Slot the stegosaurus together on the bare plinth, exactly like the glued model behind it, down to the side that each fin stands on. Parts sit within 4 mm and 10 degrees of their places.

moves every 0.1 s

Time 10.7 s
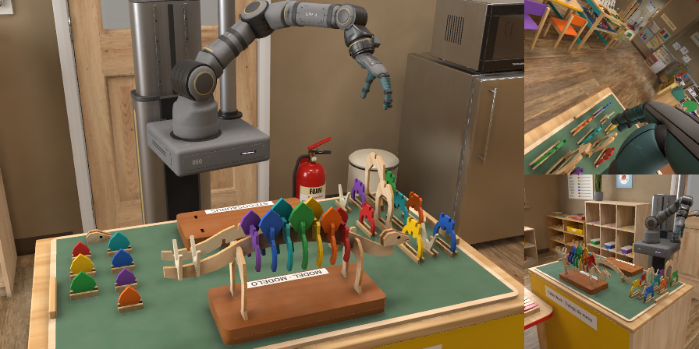C523 R571595595500600500547500411081t513490603i518589604m503590605e497555668

R499500499
B501504498
B503514494
B505528489
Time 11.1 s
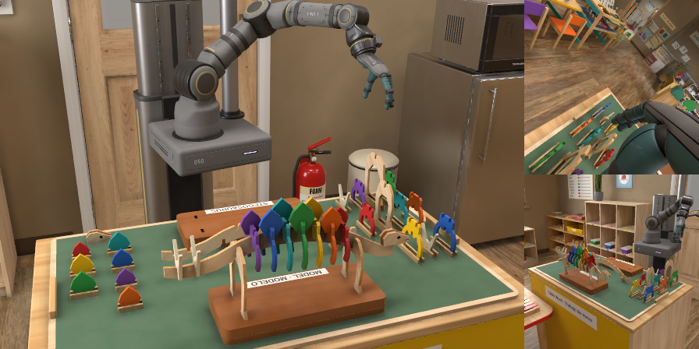C523 R573594595500600500545500411081t513490603i518589604m503590605e500555669

B507541484
B510551480
B512558477
B513562476
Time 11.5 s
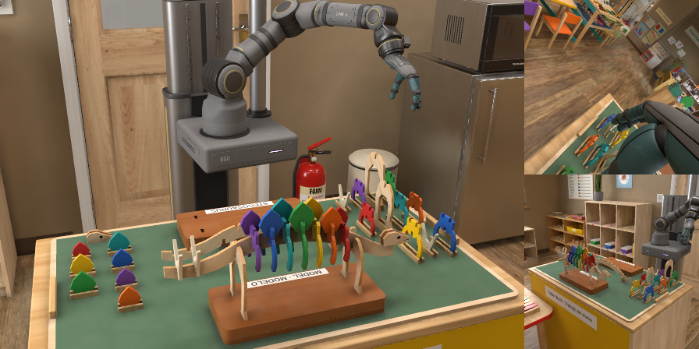C523 R589595594500600500541500409081t513490603i518589604m503590605e520555671

B512562475
B511558477
B510551479
B508541484
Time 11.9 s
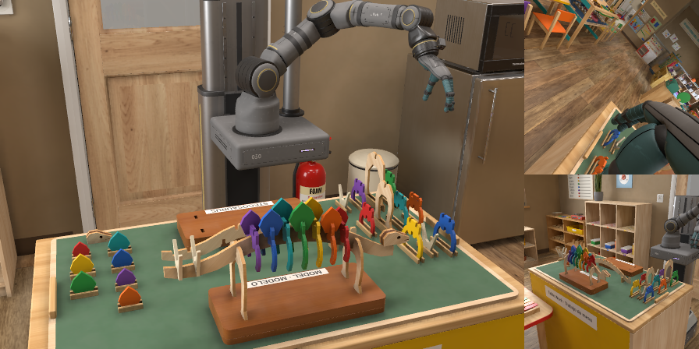C523 R610595591500600500534500406081t513490603i518589604m503590605e545555673

B505528489
B502514494
hold
hold
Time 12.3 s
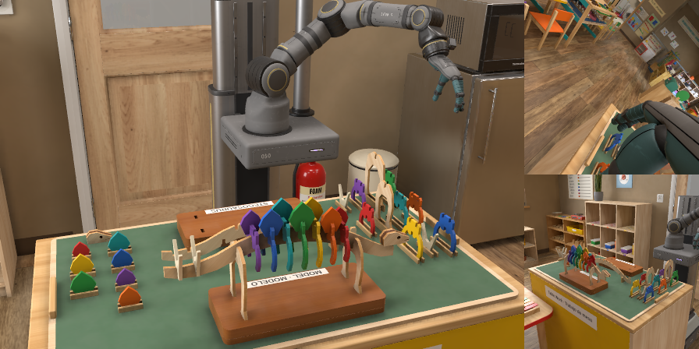C523 R614595590500600500533500405081t513490603i518589604m503590605e552555673

hold
hold
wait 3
Rm500498500
Ri498500500m500483498
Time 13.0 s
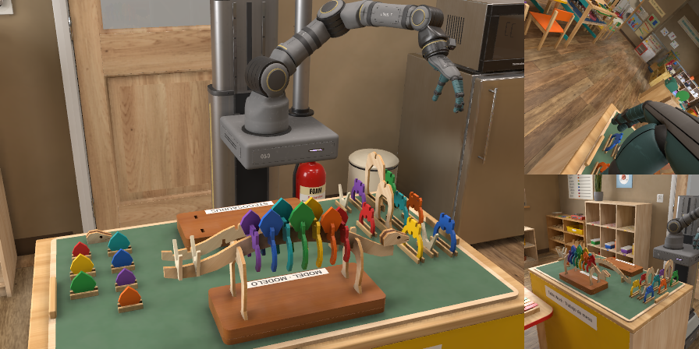C523 R614595590500600500533500405081t513490603i518589604m503589605e552555673

Ri496500500m500460486
Ri496500500m501453466
Ri497500500m502468462
Rm501487473
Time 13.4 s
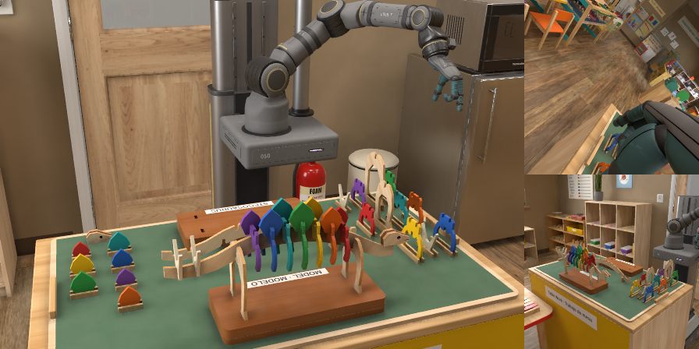C523 R614595590500600500533500405064t513490603i514589604m504543582e552555673

Rm501497488
hold
hold
R498498499
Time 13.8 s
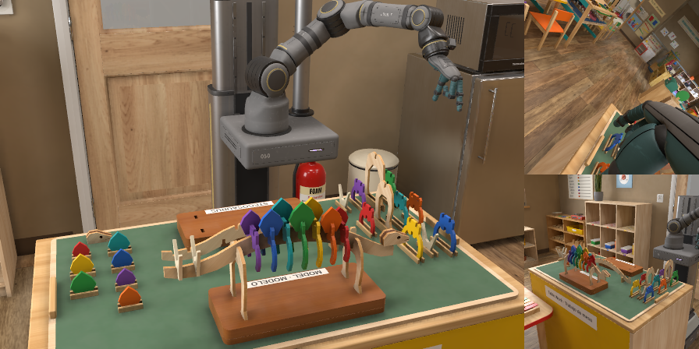C523 R614595590500600500533500405061t513489603i513589604m505536563e552555673

R493491497499500500500
R483479494497501500500
R469465490495501500500
R453453485494502501500e475476506
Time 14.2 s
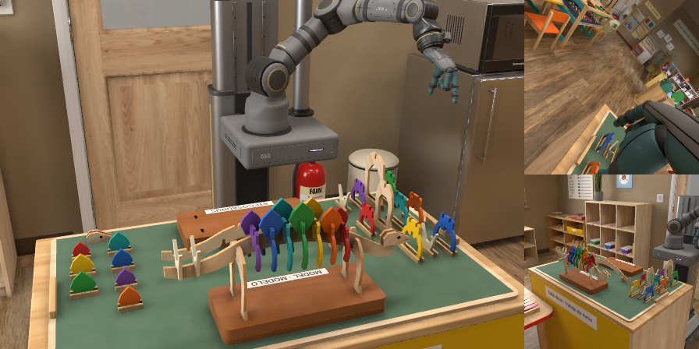C523 R610590588500600497532497405061t513489603i513589604m505536563e550553674

R436447481494503502500e466469505
R418449477496505503500e457464501
R400459473500506505500e450462497
R387477471505507507500e444462491
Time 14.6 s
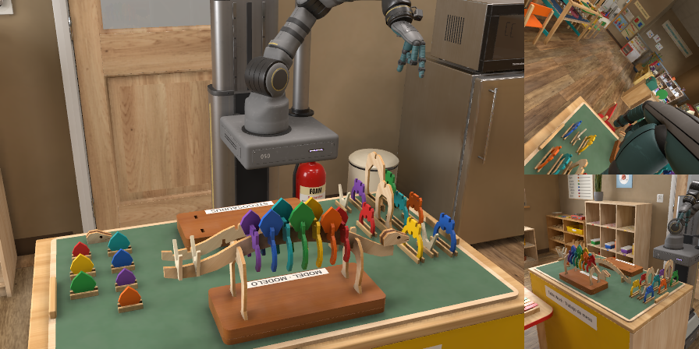C523 R583572580497600492528493404061t513489603i513589604m505536563e538543675

R388498473508507507500e441465486
R410513480508506505500e444471484
R444519487505505501500e450479486
R474521493501505498500e457485486
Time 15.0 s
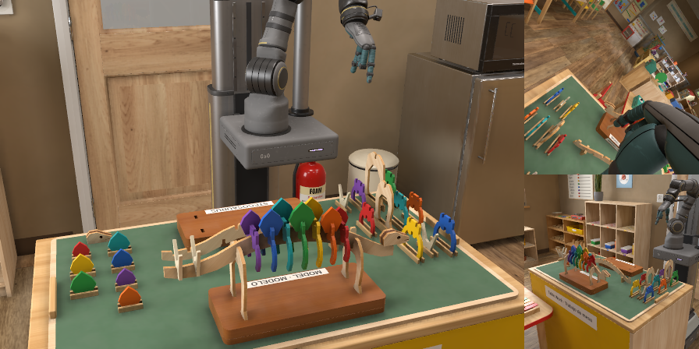C523 R556574574493600500522501402061t513489603i513589604m505536563e520533671

R494522495499504496500e462489485
R505526497498502495500e467491482
R512531498499500495500e473493479
R516536500500499496500e479494477
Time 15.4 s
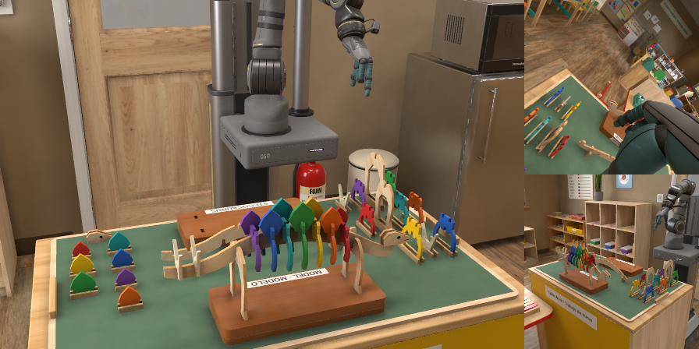C523 R558583573498600498519498402061t513489603i513589604m505536563e508529666

R520539503500498497500e485495475
R522541506500496498500e490496475
R523541509500495499500e495498476
R523540511501494499500e499499479
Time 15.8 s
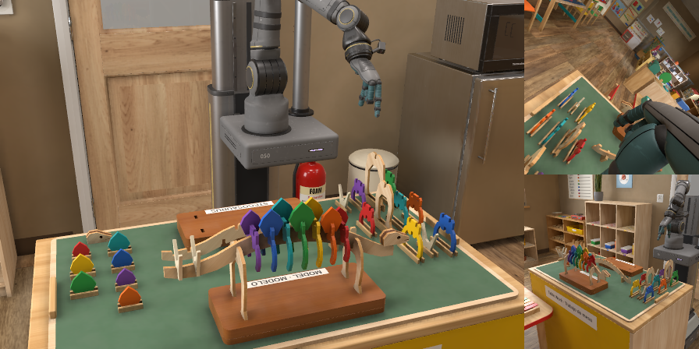C523 R565596575500600498523498403061t513489603i513589604m505536563e505528658

R521537513501493500500e502500481
R519533514501493500500e504500484
R516528513501494500500
R512523511501495500500
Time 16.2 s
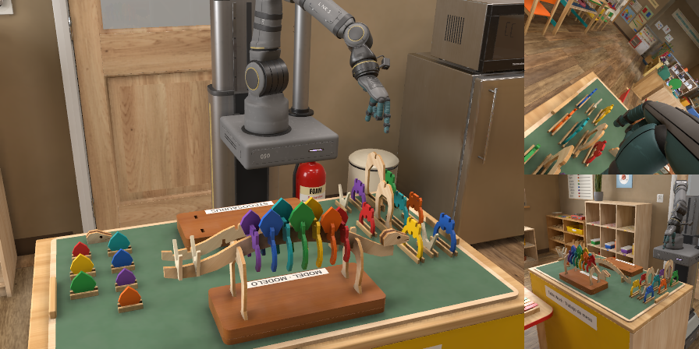C523 R571606580500600500530499404061t513489603i513589604m505536563e506528652

R509517509
R505511506
R503505503500499500500
hold
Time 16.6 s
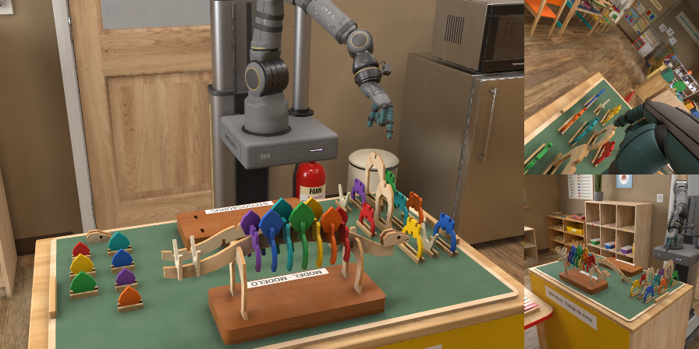C523 R572610582500600500532500405061t513489603i513589604m505536563e507528651

hold
hold
R499500499
hold
R498500498
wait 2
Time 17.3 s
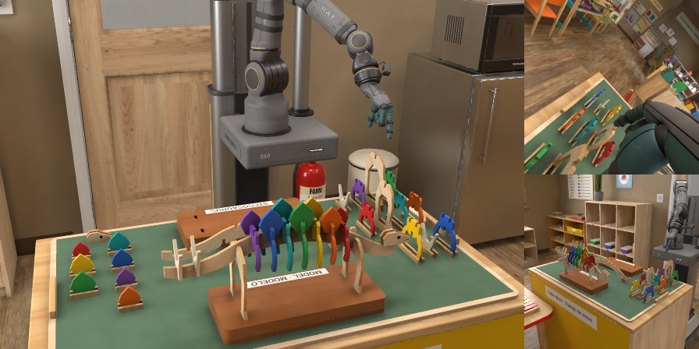C523 R572610582500600500532500405061t513489603i513589604m505536563e507528650

hold
R499501499
R499508500t500501500
R499517500
R500528500
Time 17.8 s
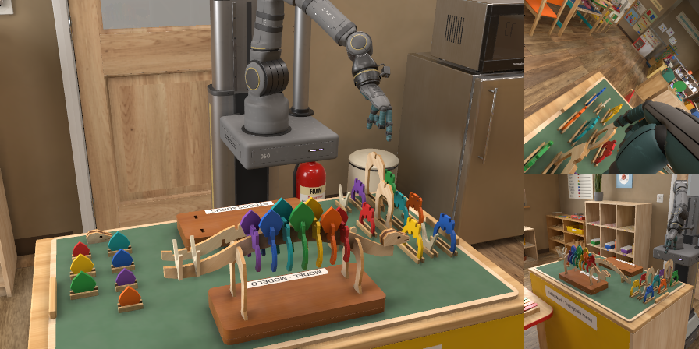C523 R572611582500600500532500405060t513490603i513589604m505536563e507528650

R500536499
R500540499
R499540499t500507501i500498501
R499534500t500509501i500496501
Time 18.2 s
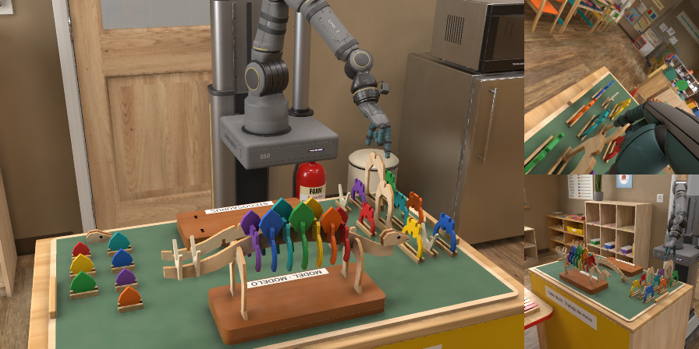C523 R572624582500600500532500405058t513492604i513588604m505536563e512529644

R499526500t500508501
R500516500t500506500i500495500
Rt500502501i500499500
Rt500507501i500496501m500500499
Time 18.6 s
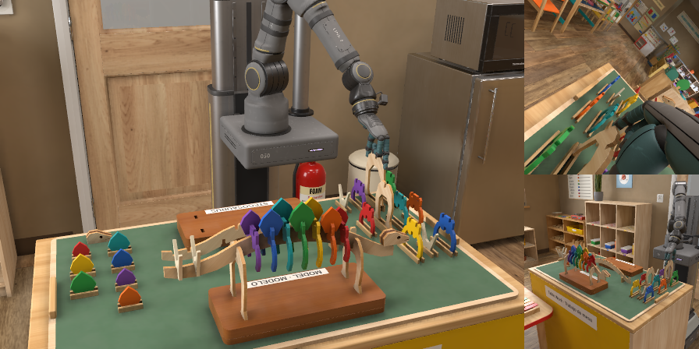C523 R572630582500600500532500405053t513495604i513585605m505536563e515530641

Rt500511502i500493502m500500497
hold
Rt500511501m500500497
R499500500m500500497
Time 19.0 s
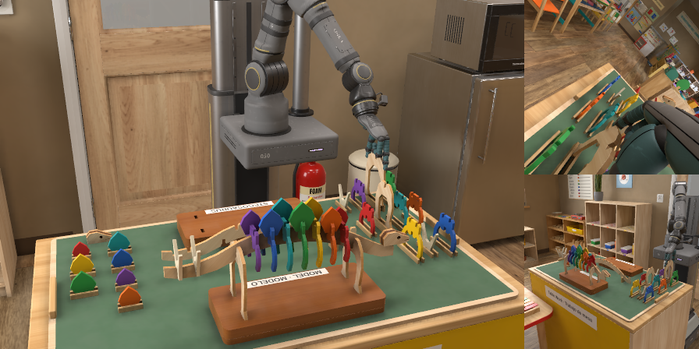C523 R572630582501600500532499405053t513495604i513585605m505536560e515530641

R499496500
R499491499m500500497
R499486499
R499476498
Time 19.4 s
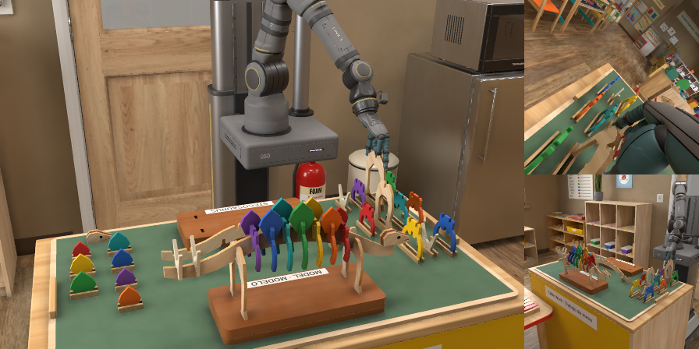C523 R572628582500600500532500405052t513496604i513585605m505536556e514530642

R498465496501500499500m500501498
R495453488501500498500
R490446478501500497500
R482446468502499496500
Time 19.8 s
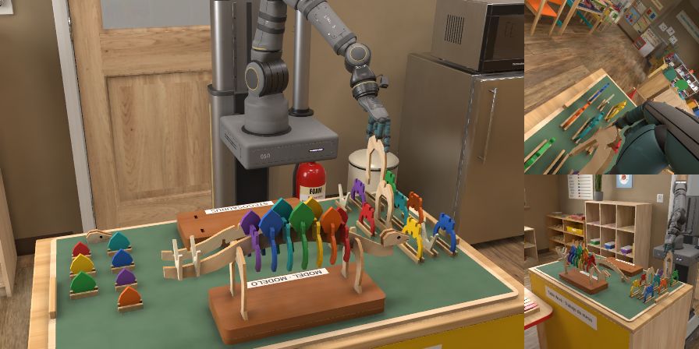C523 R571615579502600500531500405052t513496604i513585605m505537554e509528647

R473451459502499495500
R463461454502499494500
R455471452502500494500
R449480453502500493500
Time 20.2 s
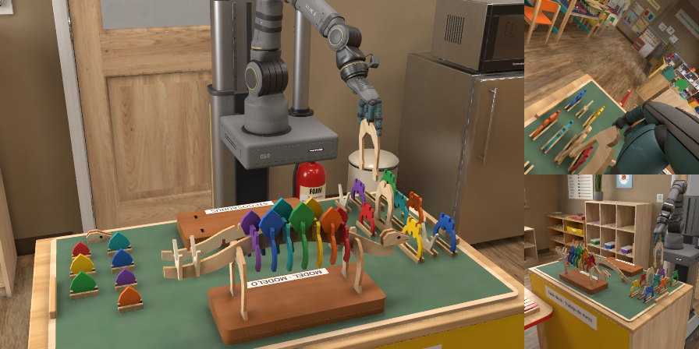C523 R561602566507600503532501405052t513496604i513585605m505537554e506528649

R443487455502500493500
R439493458502500493500
R436498462501500493500
R434502466501500492500
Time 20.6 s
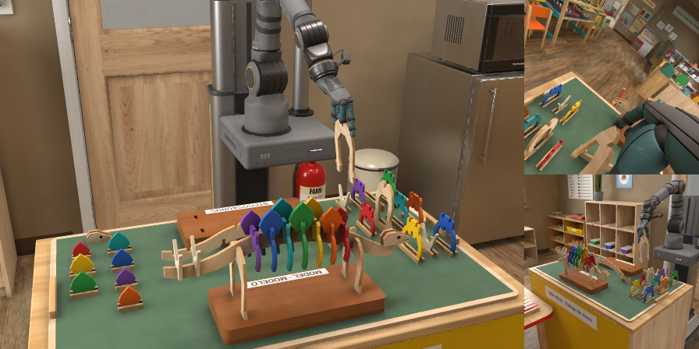C523 R543599552515599506532501405052t513496604i513585605m505537554e505528645

R433506470501500492500
R432509473502499492500
R431510476502499492500
R430512478502500492500e496511464
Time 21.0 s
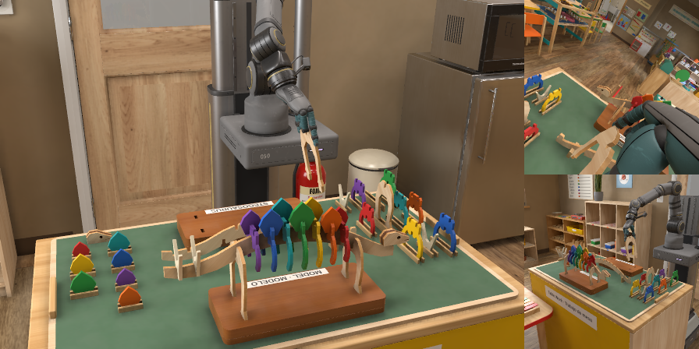C523 R522601543524597509532501405052t512496604i513585605m505537554e504530636

R429513481502500492500e493513461
R429515484501500493500e489516460
R429516486501500493500
R429518489501500494500
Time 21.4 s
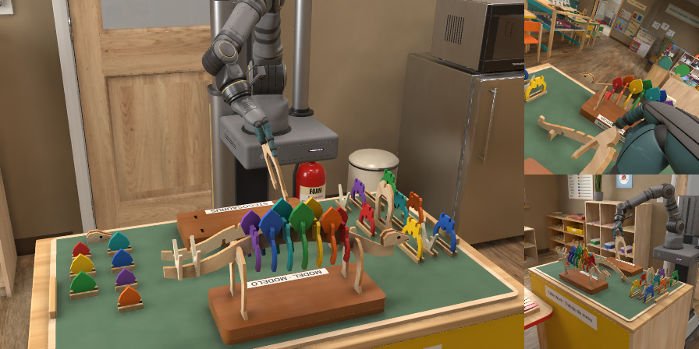C523 R500605537532594511532500405052t512496604i513585605m505537554e502535624

R429519491502500494500
R429520493502500495500
R430521495502500495500
R431522497501500496500
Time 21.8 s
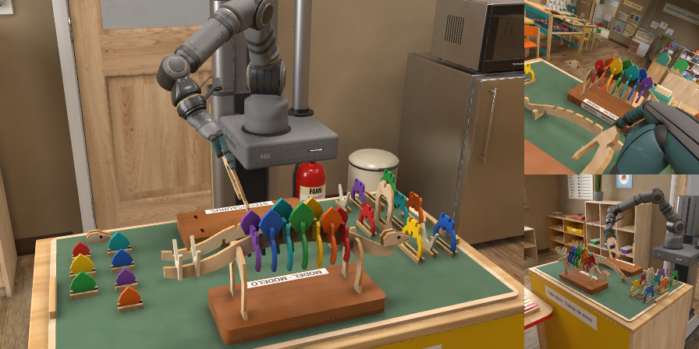C523 R478611534538592513532500405052t512496604i513585605m505537554e492543612

R433524499501500497500
R442524501
R455522502
R472517502
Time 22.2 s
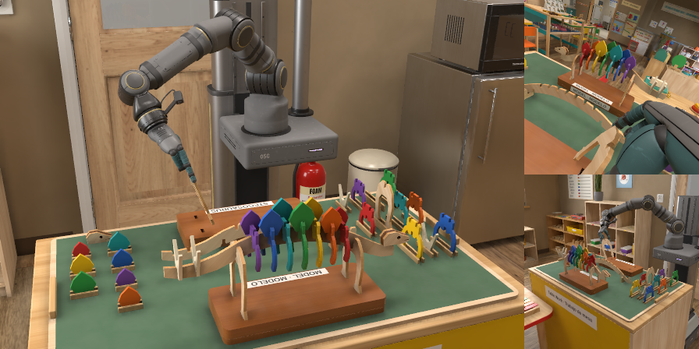C523 R459619534540591514532500405052t512496604i513585605m505537554e481554605

R485510501
hold
hold
hold
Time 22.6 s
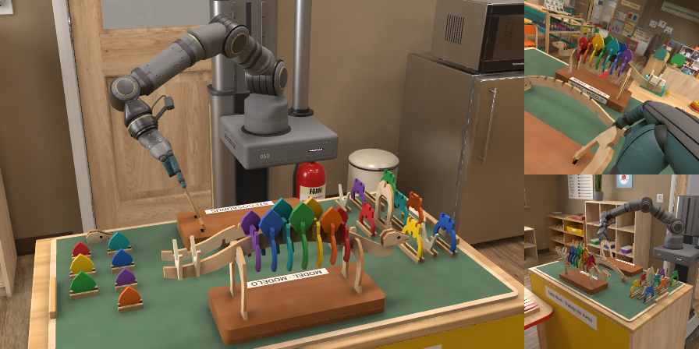C523 R455621534540591514532500405052t512496604i513585605m505537554e478557604

hold
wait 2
R502499500
hold
hold
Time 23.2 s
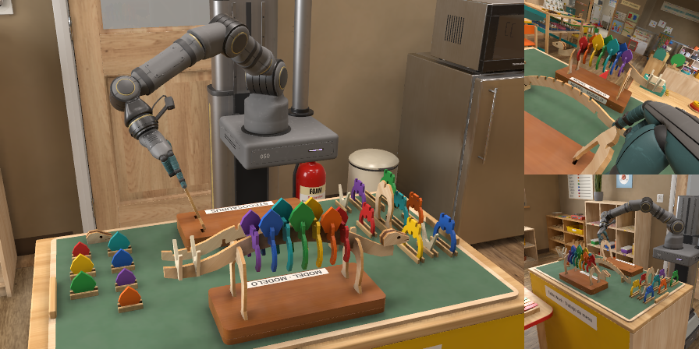C523 R455621534540591513532500405052t512496604i513585605m505537554e478557604

hold
hold
R500502501
R500504502
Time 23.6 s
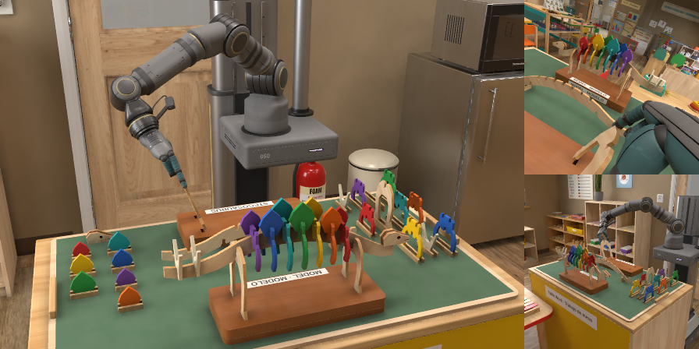C523 R455622534540591513532500405052t512496604i513585605m505537554e478557604

R499505501
R498505500
R497503499499499501500
R498502499499499503500
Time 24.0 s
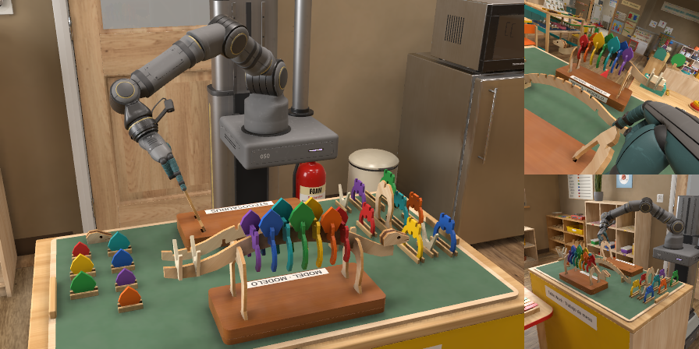C523 R454623534540591513533500405052t512496604i513585605m505537554e478557604

R504499501497500509500
R510497503495500514500
R515495505494500517500
R516496506494500518500e531471515
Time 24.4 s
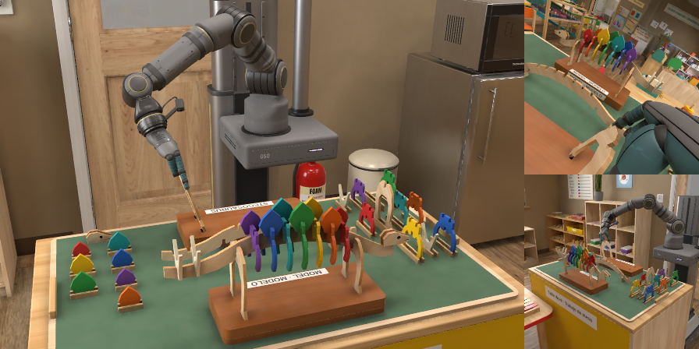C523 R457622535526596508533499405052t512496604i513585605m505537554e483551606

R515497505495500517500
R514499504496500515500
R512500504496500514500
R511502504497500512500
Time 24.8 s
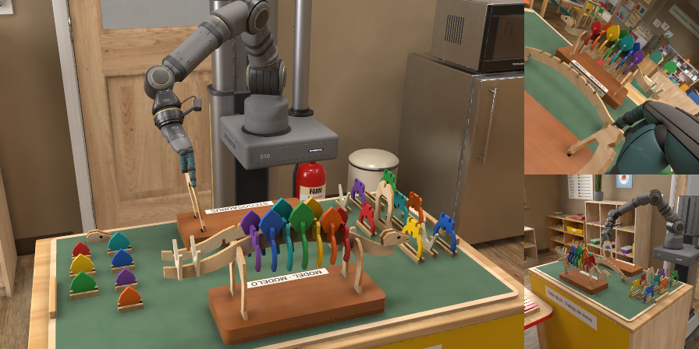C523 R460622536510599503532499405052t512496604i513585605m505537554e491544611

R508503503498500509500
R505503501499500505500
hold
hold
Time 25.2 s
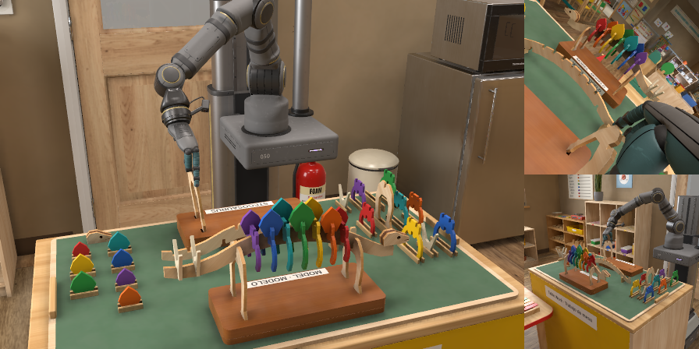C523 R462622537504600501532499405053t512496604i512585605m505537554e494541614

hold
R500499500
R500497500
R500496500
hold
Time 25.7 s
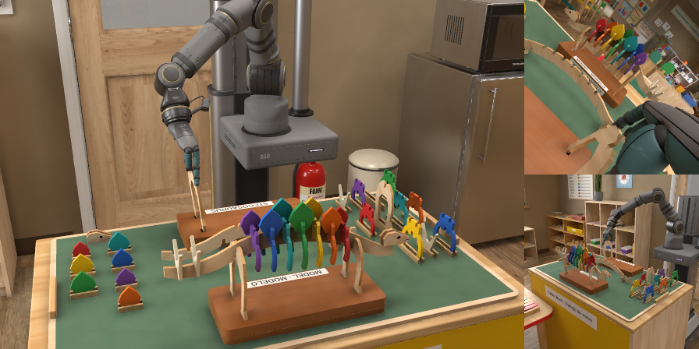C523 R462621537504600501533500405052t512497604i513585605m505537554e494541614

hold
hold
hold
R500497499
